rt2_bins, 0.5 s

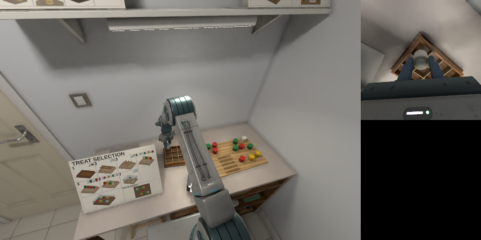R 648 61 95, 1 0 -100, 63 -77 0, 34. Base. Head -14 40. Camera 6 130 856, 74 -19 -64, -24 -97 0

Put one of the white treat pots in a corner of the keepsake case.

0 128 128 97 128 130 128 199 128 128 128 128 128
